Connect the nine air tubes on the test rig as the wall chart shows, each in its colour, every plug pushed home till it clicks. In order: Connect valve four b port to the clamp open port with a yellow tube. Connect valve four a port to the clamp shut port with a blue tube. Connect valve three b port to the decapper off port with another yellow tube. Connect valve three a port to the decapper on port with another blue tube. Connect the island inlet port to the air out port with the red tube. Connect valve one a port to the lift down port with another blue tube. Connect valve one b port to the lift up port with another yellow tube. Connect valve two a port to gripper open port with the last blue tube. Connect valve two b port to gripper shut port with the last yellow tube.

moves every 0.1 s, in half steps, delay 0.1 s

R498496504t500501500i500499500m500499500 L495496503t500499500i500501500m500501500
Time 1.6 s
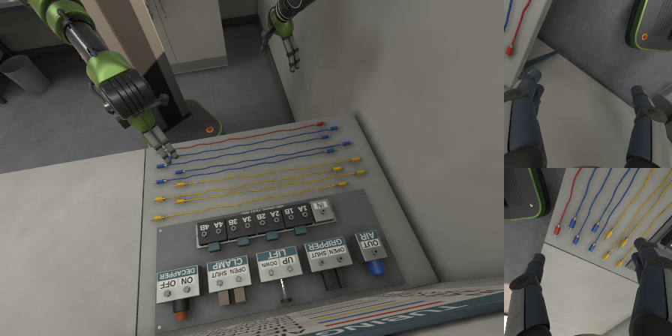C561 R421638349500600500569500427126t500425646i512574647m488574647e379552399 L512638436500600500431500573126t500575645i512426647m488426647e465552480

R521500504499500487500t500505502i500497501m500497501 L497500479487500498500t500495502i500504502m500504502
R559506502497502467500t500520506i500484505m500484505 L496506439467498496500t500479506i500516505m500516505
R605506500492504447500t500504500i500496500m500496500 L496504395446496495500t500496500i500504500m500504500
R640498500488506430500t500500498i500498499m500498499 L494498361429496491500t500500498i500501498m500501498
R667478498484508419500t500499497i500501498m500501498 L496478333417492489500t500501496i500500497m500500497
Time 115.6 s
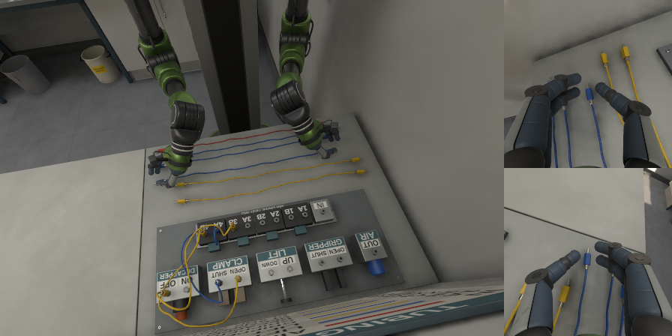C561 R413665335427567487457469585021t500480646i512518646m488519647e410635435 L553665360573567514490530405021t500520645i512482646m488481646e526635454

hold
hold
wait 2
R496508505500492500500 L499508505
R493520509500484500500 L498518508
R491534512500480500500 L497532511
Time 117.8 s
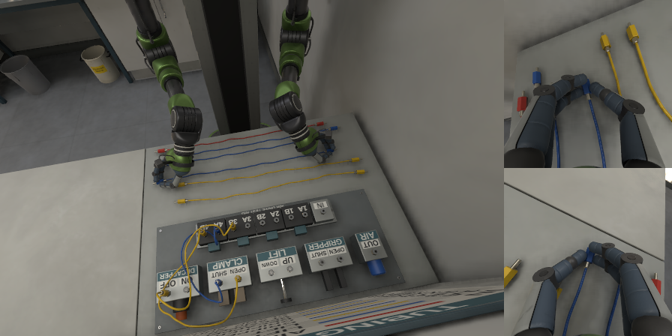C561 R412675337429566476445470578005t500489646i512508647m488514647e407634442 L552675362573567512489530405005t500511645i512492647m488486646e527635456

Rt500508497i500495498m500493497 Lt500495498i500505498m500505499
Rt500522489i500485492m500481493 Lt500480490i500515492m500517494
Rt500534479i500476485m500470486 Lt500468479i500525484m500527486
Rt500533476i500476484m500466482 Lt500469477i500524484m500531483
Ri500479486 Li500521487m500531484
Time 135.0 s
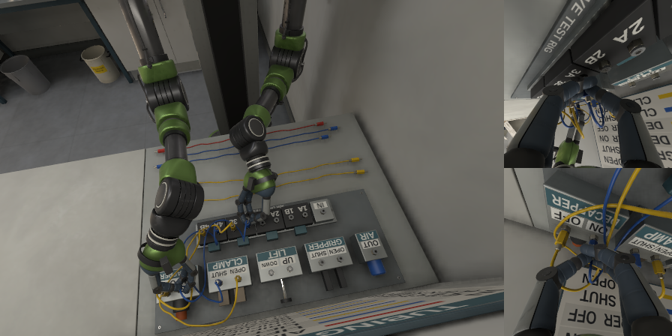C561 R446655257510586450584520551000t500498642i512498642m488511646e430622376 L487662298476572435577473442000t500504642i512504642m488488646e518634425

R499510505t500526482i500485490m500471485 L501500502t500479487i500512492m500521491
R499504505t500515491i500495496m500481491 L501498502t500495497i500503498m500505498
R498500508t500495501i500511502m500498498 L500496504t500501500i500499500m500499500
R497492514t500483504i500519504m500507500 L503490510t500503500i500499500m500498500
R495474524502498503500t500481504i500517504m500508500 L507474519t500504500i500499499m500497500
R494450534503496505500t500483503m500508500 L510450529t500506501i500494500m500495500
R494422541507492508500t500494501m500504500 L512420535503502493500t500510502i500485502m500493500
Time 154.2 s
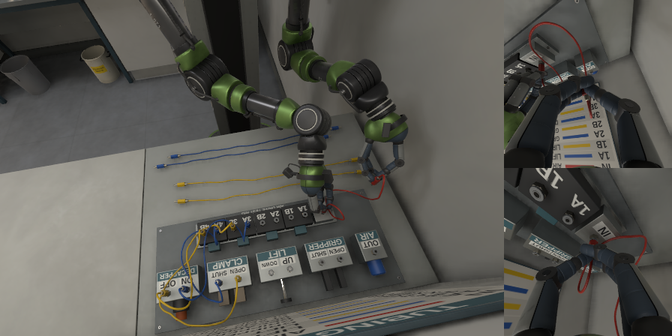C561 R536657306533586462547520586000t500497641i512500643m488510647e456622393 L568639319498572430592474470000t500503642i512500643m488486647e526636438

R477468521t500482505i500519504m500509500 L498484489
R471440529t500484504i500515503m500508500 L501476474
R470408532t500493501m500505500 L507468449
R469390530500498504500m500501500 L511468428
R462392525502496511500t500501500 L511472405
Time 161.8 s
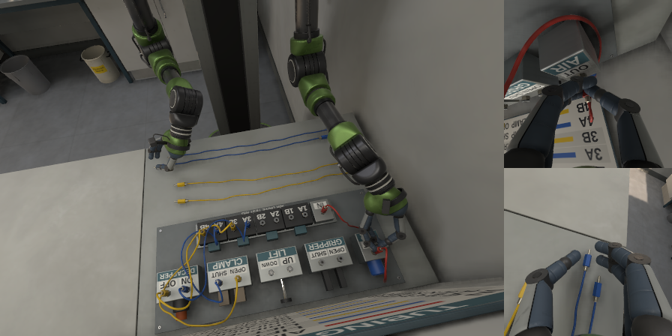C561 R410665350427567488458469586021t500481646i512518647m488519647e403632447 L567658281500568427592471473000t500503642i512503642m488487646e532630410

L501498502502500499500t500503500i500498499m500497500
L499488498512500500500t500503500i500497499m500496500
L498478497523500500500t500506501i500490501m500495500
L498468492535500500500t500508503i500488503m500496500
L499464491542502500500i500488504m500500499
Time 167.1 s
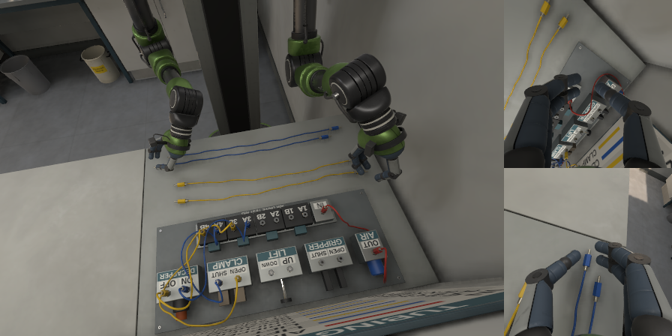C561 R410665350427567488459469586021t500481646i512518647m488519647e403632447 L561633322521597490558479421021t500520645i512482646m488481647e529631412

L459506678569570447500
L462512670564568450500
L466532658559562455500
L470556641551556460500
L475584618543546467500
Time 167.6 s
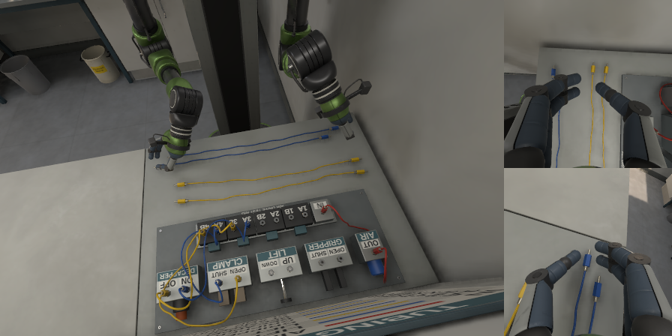C561 R410665350427567488458469586021t500481646i512518647m488519647e403632447 L553635360559580513507511401021t500520645i512482646m488481647e525636445

L482604590531536474500
L488614561522524482500
L493616535
L496602516505506497500
L499582505
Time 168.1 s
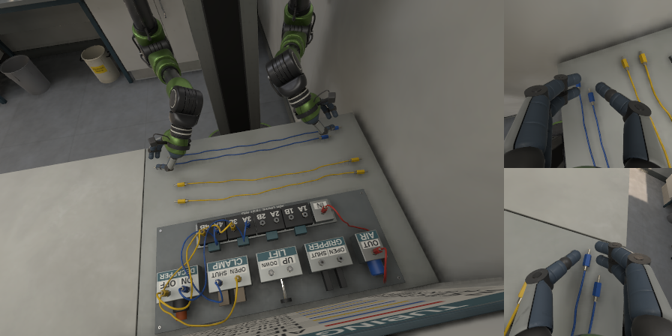C561 R410665350427567488458469586021t500481646i512518647m488519647e403632447 L550653374573567513491529405021t500520645i512482646m488481647e530633465

L499554503
L499530503
hold
hold
hold
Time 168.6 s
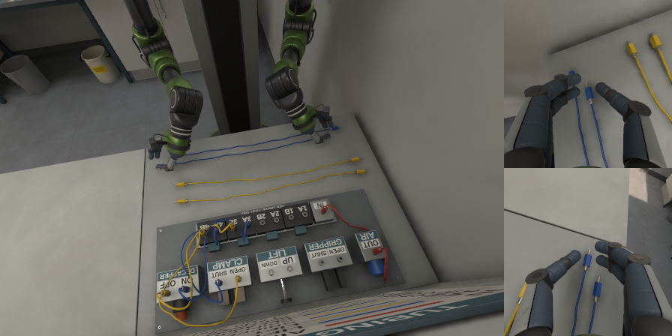C561 R410665350427567488458469586021t500481646i512518647m488519647e403632447 L550665375573567513490530405021t500520645i512482646m488481647e531632468

hold
R498508504 L500510504
R497520507500498500500 L500520507
R494532510 L499534510500502500500
R494540510 L499542510
R496544509500498500500 L501546509501502502500
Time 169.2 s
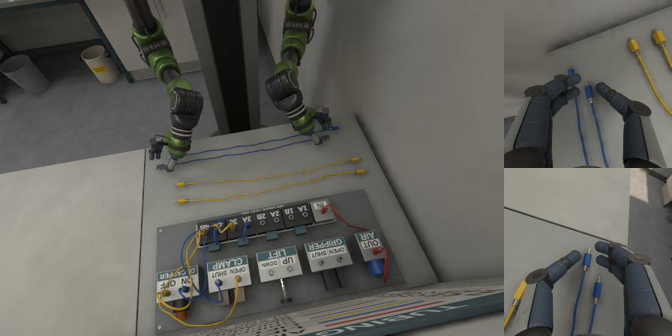C561 R410668351427567488458469585021t500481646i512518647m488519647e402632449 L550668376573567513489530405021t500520645i512482646m488481647e531632469

R497542507 L501542506
R499534503 L500536504
R499526503 L499526503
R501516502 L498518501
Rt500503501i500495500m500496500 Lt500497501i500504500m500504500
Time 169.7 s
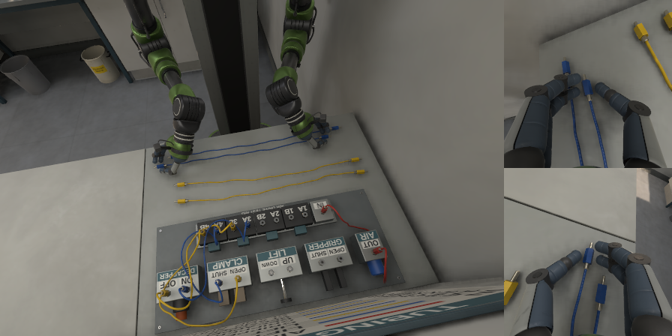C561 R409675351427566487457470585019t500483645i512518647m488519647e402631449 L550675376573567512489530405019t500518645i512482646m488481647e531631470

R499514505502500499500t500503501i500494500m500495500 L500514504503500501500m500505500
Rt500503501m500495500 Lt500498501i500504500m500505500
Rt500502501i500494500m500495500 Lt500498501i500505500m500505500
Rt500503501i500494500m500495500 L501510506t500498501m500506500
R498510504t500498501i500494500m500495500 Lt500498501i500505500
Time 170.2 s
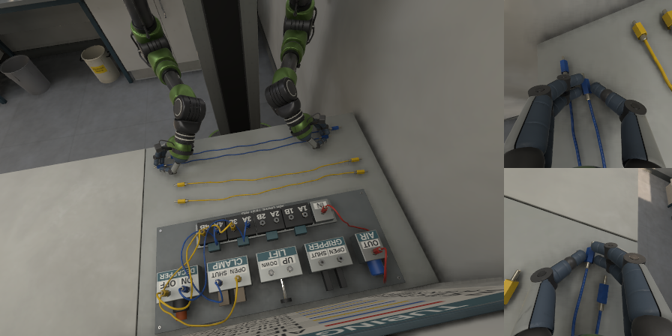C561 R409675351427566486457470585007t500489645i512512647m488515647e402631449 L550675376573567512489530405009t500512644i512487646m488485647e531632470

Ri500494500m500501500 Lt500503501i500505500m500501500
Rt500507497i500494497m500494498 Li500505500
Rt500521488i500484491m500483492 Li500505500
Rt500533478i500475484m500472486 Lt500501501i500500499m500501500
Rt500531477i500476484m500468482 Lt500487494i500510495m500512495
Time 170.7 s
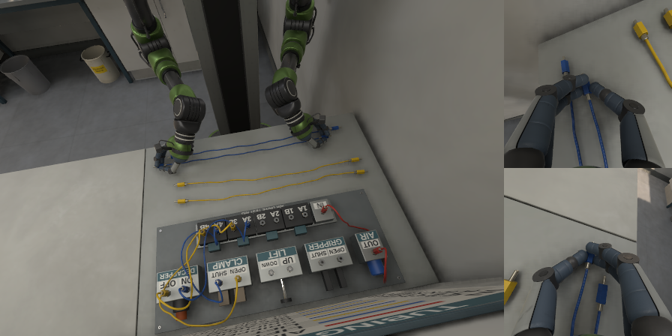C561 R409675351426566486457470585000t500493643i512503645m488514646e402631449 L550675376573567513489530405005t500511645i512493647m488485647e531632470

Ri500479487m500469484 Lt500473484i500520488m500524489
Rt500527481i500481488 Lt500466476i500527484m500532483
Lt500472480i500521486m500533482
Lt500474481m500531484
Li500518488
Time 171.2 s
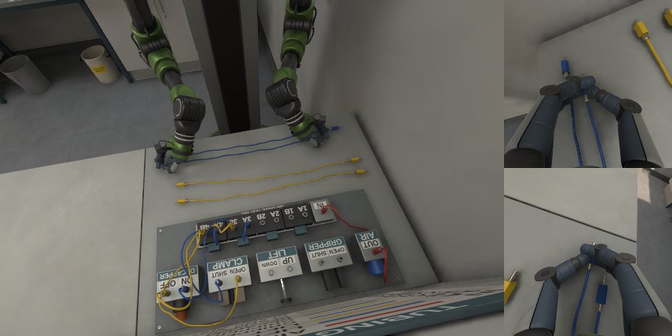C561 R409675351426566487457469585000t500498641i512498642m488515646e402631449 L550675377573567513488531406000t500503640i512502642m488485646e531632470

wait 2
R499508503 L499508503
R499504503 L499504503
R499500503 L499500503
R499494503 L499494503
R501484502 L501482502
R504470502 L501466502
R514452503495506496500t500522485i500485491m500472486 L501444502493494504500t500478485i500514491m500528486
R528438504491514489500t500518489i500489494m500476489 L502426499487488510500t500483490i500510494m500524489
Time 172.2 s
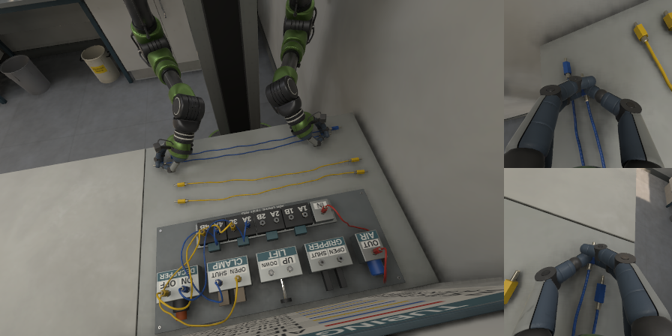C561 R409673352427567487457470585000t500498641i512498642m488515646e402631450 L550673377573567513489531406000t500503640i512502642m488486646e531632470

R554424500483524480500t500513493i500494496m500480492 L505408492477476521500t500488494i500506497m500519492
R580414494477536469500t500509496i500496498m500484494 L509398483466464529500t500492496i500503498m500516494
R614410483468546458500 L517392469456452540500i500504498
R644410472462556448500t500512494i500493496m500483493 L523392456446444546500
R673416462454562439500t500516491i500490494m500480491 L530398440437438554500
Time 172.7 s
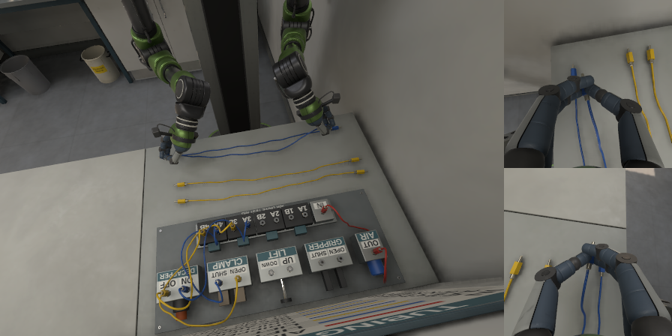C561 R424657350438578490473490596000t500496642i512500643m488514646e405635437 L551654374556582512506510401000t500504641i512500643m488486646e526633465

R691426453449566430500t500519488i500487492m500477489 L532410429430434558500t500489494i500507496m500517493
R701442443444568422500t500514492i500491495m500481492 L538432419425432561500t500485492i500510495m500520492
R704460436442566414500t500510495i500495498m500484494 L539454414422430561500t500482489i500513493m500523489
R699478428439564410500 L541474408420432557500t500479486i500515491m500526487
R692488423439558410500t500514493i500492496m500481492 L540488404421434552500t500476483i500517489m500528485
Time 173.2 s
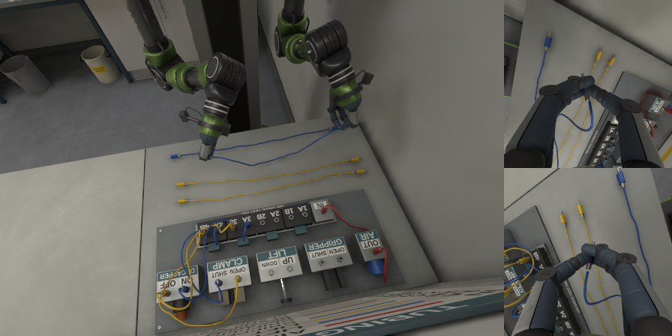C561 R463645339476595478523528593000t500497642i512500643m488514647e424635417 L557640357518597484554476419000t500504641i512501642m488486647e522635452

R682496419442552414500t500518489i500488493m500478490 L539496402424442548500t500473480i500519488m500531483
R674500417445546416500t500521486i500485491m500475488 L537498401429450545500
R664502416453536425500t500524484i500483490m500472486 L535500402437460542500
R655502419460528437500t500526481i500481488m500470484 L532502406445470537500
R636506423472518454500t500528479i500481487m500468482 L529502413460480526500
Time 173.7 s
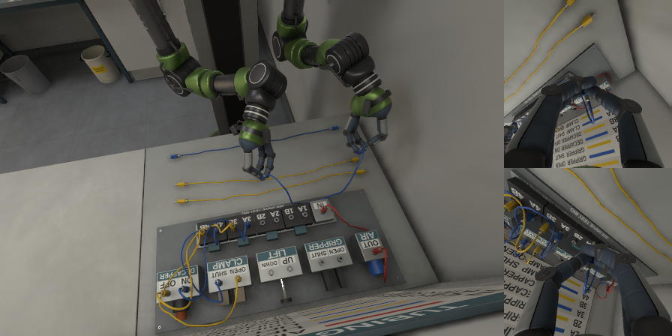C561 R500644321514582445569532565000t500497641i512498642m488514647e438632408 L564638336501581442586470459000t500503641i512503641m488486646e522636448

R617510430482512469500 L526500422473488516500
R590516439490506483500 L518498433
R564522450 L514498445t500477484i500514491m500528485
R537526464 L508498463t500482489i500510494m500524489
R516526476 L503498477t500487493i500506497m500519492
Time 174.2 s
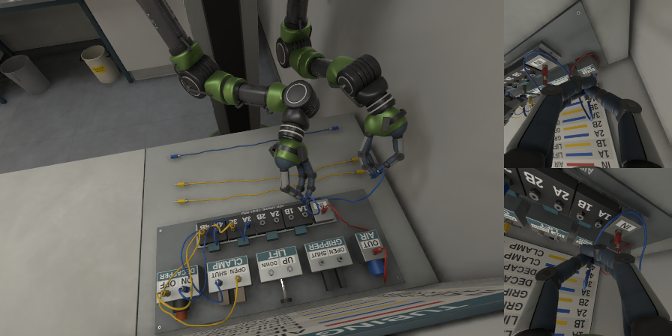C561 R521647308523572435578526557000t500497641i512497642m488514647e451626400 L569639321498572430592474470000t500503641i512503642m488486646e526636439

R504522488t500524484i500485491m500472486 Lt500490496i500503499m500516494
R498518497t500519488i500489494m500476489 Li500504498
Rt500514492i500493496m500480491
R498506501t500511495i500496498m500484494 Lt500489494i500506497m500516493
Lm500517493
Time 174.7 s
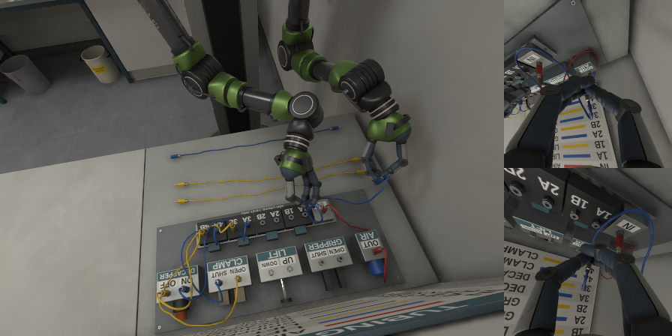C561 R523651305523572435578526557000t500497642i512498643m488514647e452625400 L570639319498572430592474470000t500504642i512501643m488487647e526636438

hold
Rm500483493
Rt500512494i500493496
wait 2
R497498502 L497498502
R495498503
hold
R497498502
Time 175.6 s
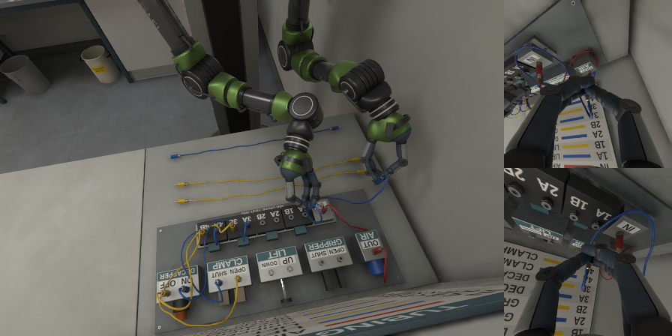C561 R523651305524572435578526557000t500497642i512499643m488514647e452625400 L570639319498572430592474470000t500504642i512501643m488487647e526636438

hold
hold
R505498504497496502500
R511498507495492503500
R515500510
R514506508
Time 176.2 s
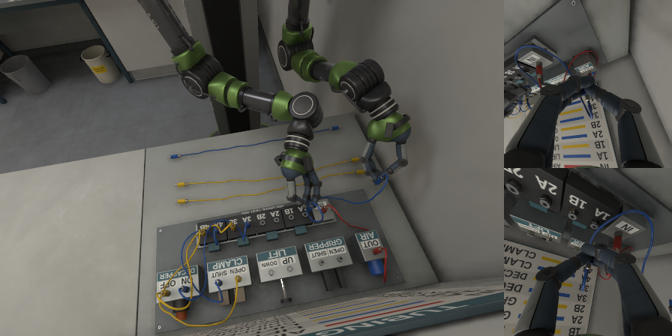C561 R524651306524571434576528558000t500497642i512499643m488514647e452626400 L569639319498572430592474470000t500504642i512501643m488487647e526636438

R509514504
R504524502
R497528502
R491526501
R485518498
